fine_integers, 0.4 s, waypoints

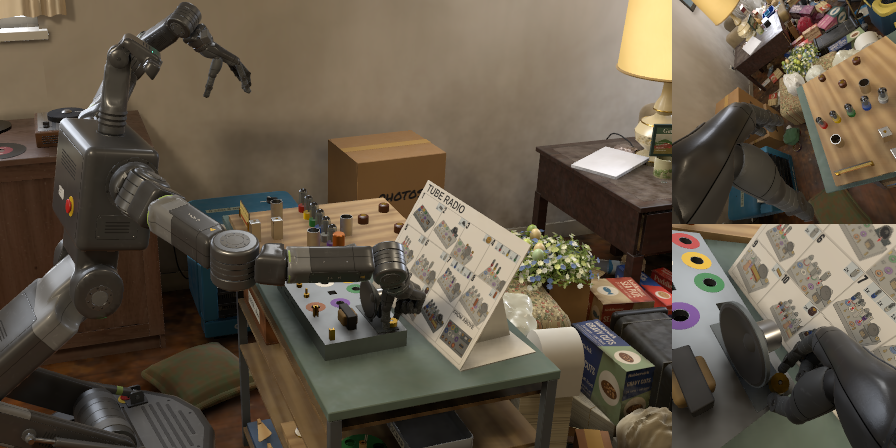R 498 -574 63, -8 16 -98, 90 44 0, 16, tips 15 25 125, 17 67 126, 7 45 70, -10 42 62, -22 41 56. L 434 191 404, 0 0 -100, -100 0 0, 96, tips 15 12 123, 21 -106 124, 4 -106 125, -13 -107 122, -28 -104 102. Base. Camera -414 -1998 1006, 44 81 -39, 88 -47 1
49775,-57407,6300,-15733,-25347,-1378,1614,1506,2479,12464,1655,6718,12571,654,4467,6981,-988,4155,6201,-2175,4121,5582,43382,19135,40386,22196,-22211,-31,9600,1508,1201,12308,2108,-10567,12423,399,-10621,12529,-1253,-10689,12155,-2813,-10439,10221,0,0,0

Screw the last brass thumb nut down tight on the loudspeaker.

49812,-57465,6358,-15781,-25265,-1513,81,117,3660,12380,2899,5573,12436,650,4460,6983,-991,4156,6217,-2112,4127,5503,43365,19163,40370,22211,-22209,-32,9600,1508,1201,12308,2108,-10567,12423,399,-10621,12530,-1253,-10689,12155,-2813,-10438,10221,-4,-14,1
